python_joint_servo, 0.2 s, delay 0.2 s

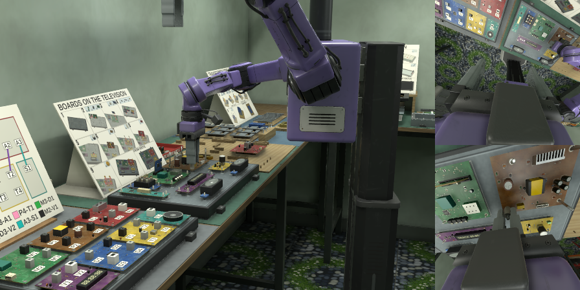R joints 75 45 92 117 -70 -105 118, 415 -118 875, 0 0 -100, -21 -98 0, 15. L joints 153 41 66 93 10 -139 102, 407 196 1287, 0 0 -100, 0 -100 0, 94. Torso joints 748. Base. Camera 133 1513 1275, 12 -97 -21, -99 -13 1
right.servo_j([1.315, 0.780, 1.599, 2.049, -1.224, -1.839, 2.062])
right.gripper.move(0.015)
left.servo_j([2.672, 0.717, 1.146, 1.615, 0.171, -2.430, 1.786])
left.gripper.move(0.094)
torso.move(0.748)
base.move(0.000, 0.000, 0.000)

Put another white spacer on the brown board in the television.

right.servo_j([1.332, 0.783, 1.600, 2.058, -1.202, -1.850, 2.072])
right.gripper.move(0.026)
